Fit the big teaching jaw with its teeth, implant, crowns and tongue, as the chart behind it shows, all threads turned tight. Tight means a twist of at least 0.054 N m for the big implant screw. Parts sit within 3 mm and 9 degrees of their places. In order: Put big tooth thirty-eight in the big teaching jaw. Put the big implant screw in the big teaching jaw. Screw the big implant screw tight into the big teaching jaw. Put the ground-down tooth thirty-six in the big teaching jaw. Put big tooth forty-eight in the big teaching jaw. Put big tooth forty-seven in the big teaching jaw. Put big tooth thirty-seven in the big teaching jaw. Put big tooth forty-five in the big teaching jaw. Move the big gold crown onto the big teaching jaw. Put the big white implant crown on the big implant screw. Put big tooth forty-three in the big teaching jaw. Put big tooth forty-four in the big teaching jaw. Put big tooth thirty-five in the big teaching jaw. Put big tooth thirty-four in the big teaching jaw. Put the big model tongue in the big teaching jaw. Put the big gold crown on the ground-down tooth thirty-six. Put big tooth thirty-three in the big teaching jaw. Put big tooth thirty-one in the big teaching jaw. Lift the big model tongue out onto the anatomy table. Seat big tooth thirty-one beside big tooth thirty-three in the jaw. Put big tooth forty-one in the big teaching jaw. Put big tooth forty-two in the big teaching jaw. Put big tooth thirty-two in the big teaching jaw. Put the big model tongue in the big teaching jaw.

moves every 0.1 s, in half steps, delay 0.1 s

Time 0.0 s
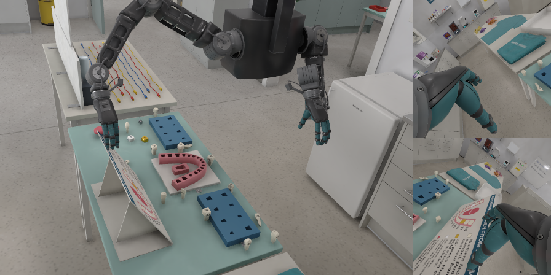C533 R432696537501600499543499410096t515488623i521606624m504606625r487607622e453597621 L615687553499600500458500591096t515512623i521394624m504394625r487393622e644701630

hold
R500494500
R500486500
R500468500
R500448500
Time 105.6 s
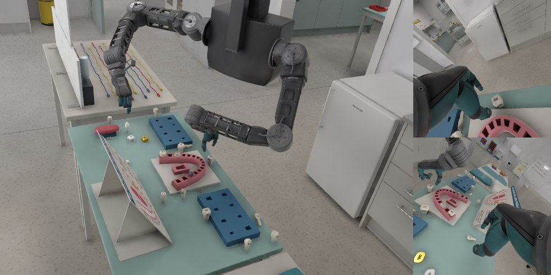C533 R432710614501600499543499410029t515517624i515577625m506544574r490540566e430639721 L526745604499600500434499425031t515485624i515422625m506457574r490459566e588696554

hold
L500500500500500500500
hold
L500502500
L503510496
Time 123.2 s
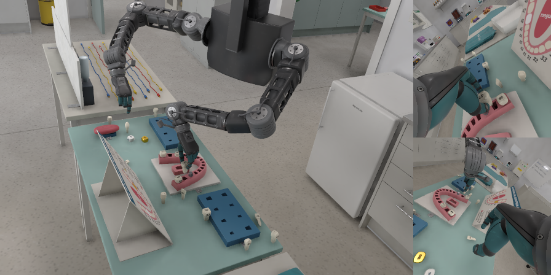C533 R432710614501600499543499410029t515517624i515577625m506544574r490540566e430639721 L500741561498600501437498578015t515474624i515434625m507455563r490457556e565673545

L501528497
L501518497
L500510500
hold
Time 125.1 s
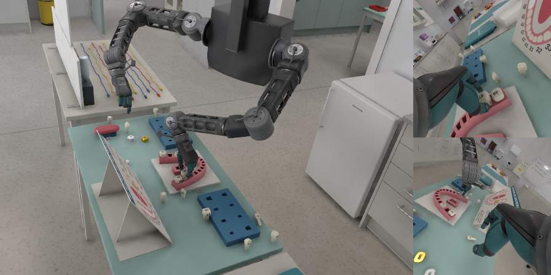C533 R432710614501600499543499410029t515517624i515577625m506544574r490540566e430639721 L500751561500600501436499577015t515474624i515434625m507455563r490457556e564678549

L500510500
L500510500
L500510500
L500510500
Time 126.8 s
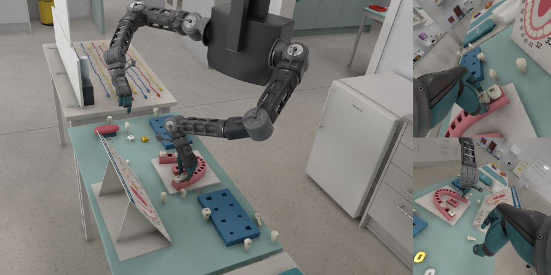C533 R432710614501600499543499410029t515517624i515577625m506544574r490540566e430639721 L500755561499600501436499577015t515474624i515434625m507455563r490457556e564680550

Lt500503500i500497500
Lt500504500i500496500
Lt500505500i500495500m500501504r500501503
Lm500502507r500502506
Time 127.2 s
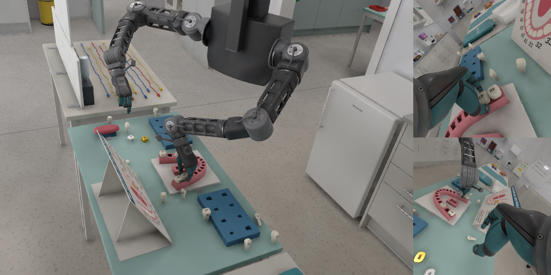C533 R432710614501600499543499410029t515517624i515577625m506544574r490540566e430639721 L500755561499600501436499577019t515477624i515431625m507455563r490457556e564680550

Lt500501500m500502508r500503507
Lm500500506r500502506
L500490500m499500504
L500478500r500500502
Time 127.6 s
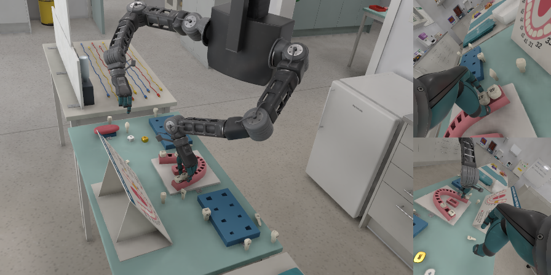C533 R432710614501600499543499410029t515517624i515577625m506544574r490540566e430639721 L500755561499600501436499577023t515479624i515427625m507457572r490460564e564680550

L501462497m500500502
L504450491500502500500t501502500i500498500r500500501
L515448472500506500500t501507500i500494500
L529454447500508500500t500506500i500494500
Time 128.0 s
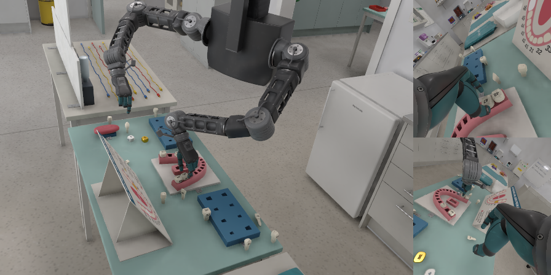C533 R432710614501600499543499410029t515517624i515577625m506544574r490540566e430639721 L501746560499600501437499578024t515480624i515426625m506457574r490460566e567676546

L546474418499512498500e560462450
L558496397499518498500e577460448
L566510386500520500500e588462453
L568512383500520500500e594462459
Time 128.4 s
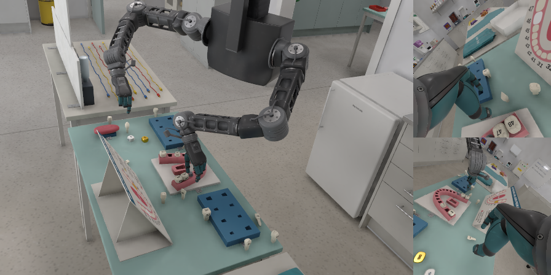C533 R432710614501600499543499410029t515517624i515577625m506544574r490540566e430639721 L511743542500600500446500584032t515485624i515421625m506457574r490460566e583669535

L562512392500520500500
L552510409500518500500
L540508433500512500500
L528504452499508498500
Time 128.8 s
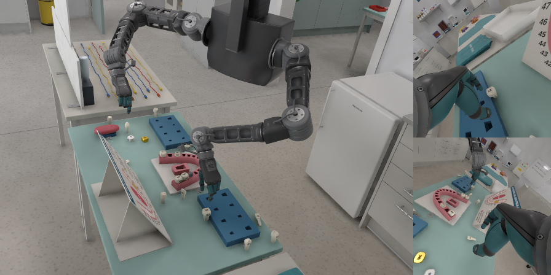C533 R432710614501600499543499410029t515517624i515577625m506544574r490540566e430639721 L523745521500600501458499591032t515485624i515421625m506457574r490460566e598663531

L514502475
L506502490
hold
hold
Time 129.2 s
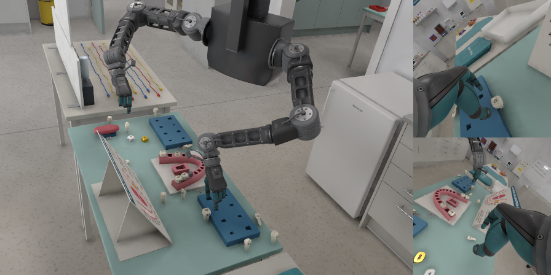C533 R432710614501600499543499410029t515517624i515577625m506544574r490540566e430639721 L526746516500600501460500592032t515485624i515421625m506457574r490460566e600663531

L493508499
L487518496499502503500t500497500i500504500
L484530495t500494500m500500499e479508504
L486540494500502500500t500497500m499500500
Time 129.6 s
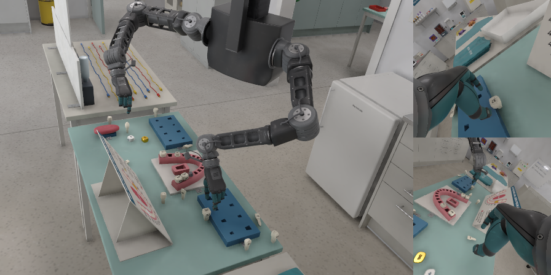C533 R432710614501600499543499410029t515517624i515577625m506544574r490540566e430639721 L525747515500600500460500592031t515485624i515422625m506457574r490460566e599664531

L488542495t500495499i500504499m500500499
L495540498t500501500i500501500m500500501
L500530500i500499500
L500518500
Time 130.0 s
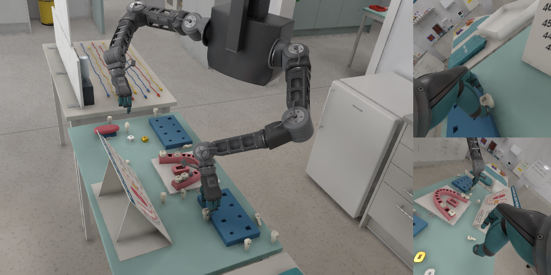C533 R432710614501600499543499410029t515517624i515577625m506544574r490540566e430639721 L522756514500600500461499592023t515479624i515426625m506457574r490460566e594667533

L500508500
hold
L500500500
Lt500495500i500504500
hold
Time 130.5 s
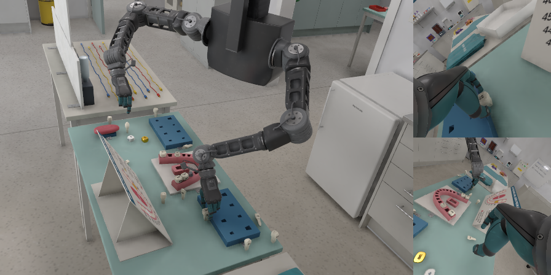C533 R432710614501600499543499410029t515517624i515577625m506544574r490540566e430639721 L522758514500600500461500592026t515482624i515424625m506457575r490460566e594668533

Lt500495500i500504500
Lt500496500i500504500
Lt500496500i500504500
Lt500496500i500504500
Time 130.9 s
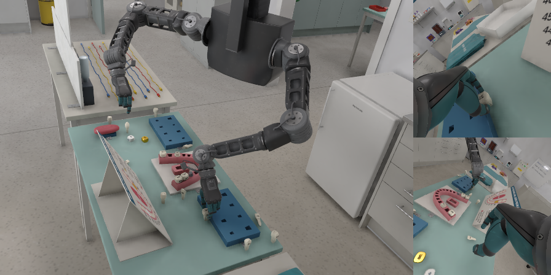C533 R432710614501600499543499410029t515517624i515577625m506544574r490540566e430639721 L522758514500600500461500592018t515476624i515430625m506457575r490460566e594668533

Lt500496500i500504500
Lt500499500i500501500m500500499
Lt500495499i500505499r500500499
Lt501491498i501509498m500500497r500500497
Lt501489497i501511497m500500497
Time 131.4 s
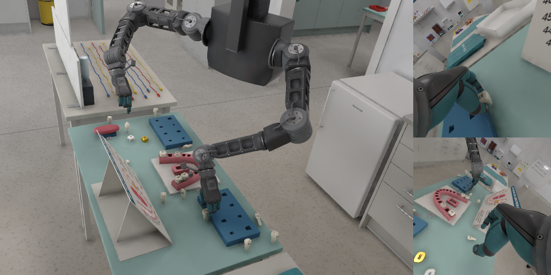C533 R432710614501600499543499410029t515517624i515577625m506544574r490540566e430639721 L522758514500600500461500592015t515474625i515431626m506457574r490460566e594668533

Lm500500497r500500497
Lt500488497i501512497m500500497r500500497
Lm500500497
Lt501488497m500500497r500500497
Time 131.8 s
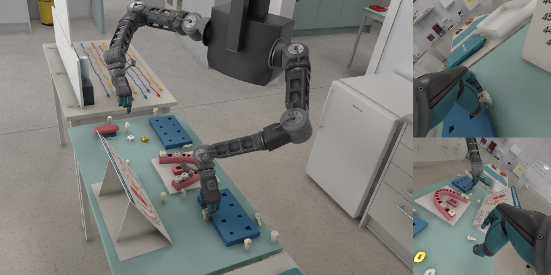C533 R432710614501600499543499410029t515517624i515577625m506544574r490540566e430639721 L522758514500600500461500592013t515473624i515433625m506456569r490460561e594668533

hold
Lm500500497r500499497
L500494500
L500482500m500500497
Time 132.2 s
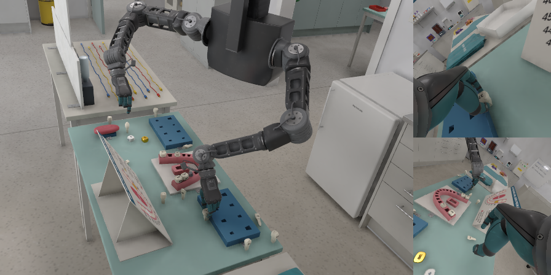C533 R432710614501600499543499410029t515517624i515577625m506544574r490540566e430639721 L522758515500600500461500592013t515472624i515433625m507456566r490459557e594668533

L500460500m500499497r500499499
L500436500e515468486
L497422504500506500500e519460484
L495422512500514500500t500488497r500499499e520460486
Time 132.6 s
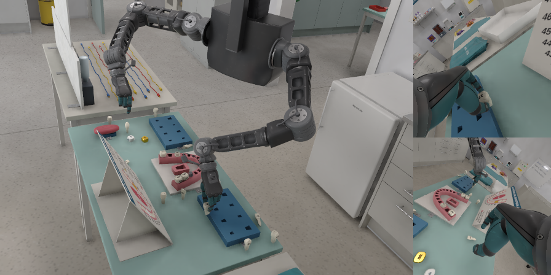C533 R432710614501600499543499410029t515517624i515577625m506544574r490540566e430639721 L522746515499600500462500593014t515472624i515433625m507455563r490458557e597663531

L488440529500532500500
L479460547500552500500
L471478562500568500500
L464490572500580500500e515480495
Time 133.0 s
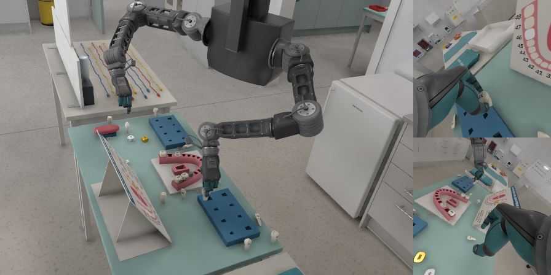C533 R432710614501600499543499410029t515517624i515577625m506544574r490540566e430639721 L518736524499600500496500600014t514472624i515433625m507455563r490457556e602657529

L463498577500586500500e511478495
L466500575500584500500e512482496
L465502573502584499500e512486496
L464502576503586501500e504480496
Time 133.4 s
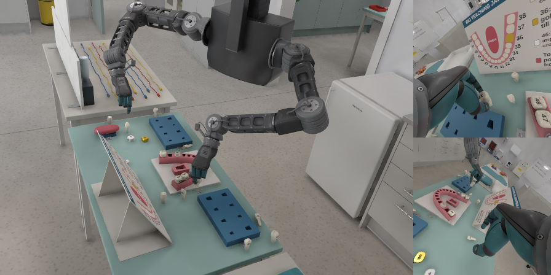C533 R432710614501600499543499410029t515517624i515577625m506544574r490540566e430639721 L512736538500600500548500587014t514472624i515433625m507455563r490457556e603654528

L463500577501588502500e496478496
L462498580501588502500e487478496
L462500580501590502500e469470496
L461500578503590501500
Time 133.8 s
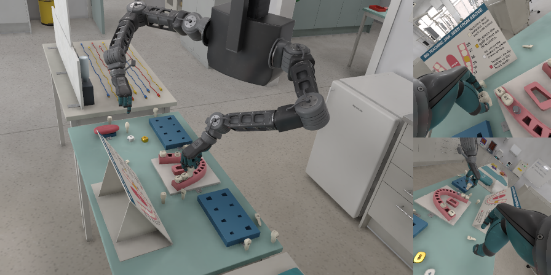C533 R432710614501600499543499410029t515517624i515577625m506544574r490540566e430639721 L504736555500600500591500541014t514472624i515433625m507455563r490457556e602650527

L461500578502590499500
L460498581500590500500e394422508
L463498573501582502500
L468498556503566501500
